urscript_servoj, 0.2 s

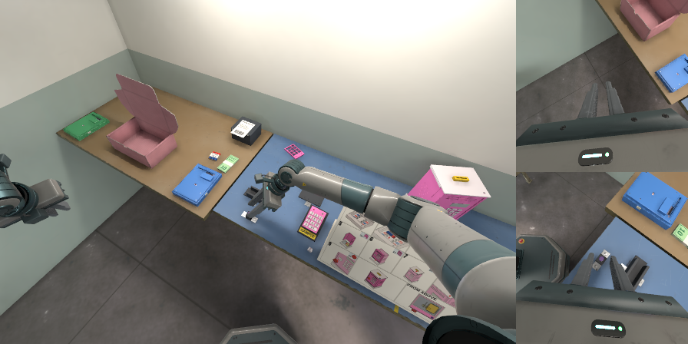R joints 42 26 -69 82 -112 57 -40, 591 -33 66, 6 50 -87, 99 -11 0, 39. L joints 46 80 -66 127 -138 74 85, 515 505 290, 43 25 -87, 51 -86 0, 20. Torso joints 917. Base. Camera 131 -6 856, 63 -7 -78, -10 -99 0
servoj([0.7330, 0.4585, -1.1958, 1.4317, -1.9614, 0.9865, -0.6940]) # right
rq_move(177) # right
servoj([0.8051, 1.3978, -1.1471, 2.2141, -2.4021, 1.2978, 1.4839]) # left
rq_move(216) # left
set_torso([0.917])
set_base([0.000, 0.000, 0.0000])

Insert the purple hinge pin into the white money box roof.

servoj([0.7278, 0.4440, -1.1992, 1.4071, -1.9641, 0.9754, -0.7047]) # right
set_base([0.000, 0.000, 0.0001])
